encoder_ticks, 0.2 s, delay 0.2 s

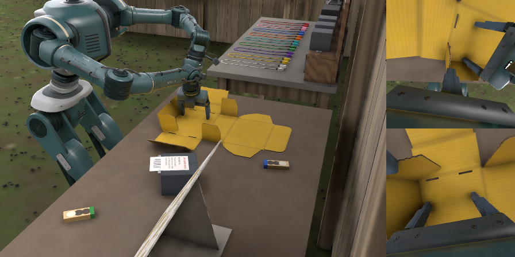R joints 74 13 -89 76 85 -65 -29, 494 51 18, 0 36 -93, 100 -1 0, 96. L joints 83 40 -89 98 99 -82 55, 440 122 94, -15 -22 -96, -1 -97 22, 0. Torso joints 359. Base. Camera 950 -1371 747, -27 84 -47, 95 32 1
2888,2199,1035,2914,3019,1309,1719,96,2997,2504,1041,3168,3174,1117,2678,0,359,0,0,2048

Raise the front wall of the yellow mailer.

2881,2197,1029,2911,3013,1315,1717,96,3011,2497,1053,3151,3175,1100,2677,0,358,0,0,2048
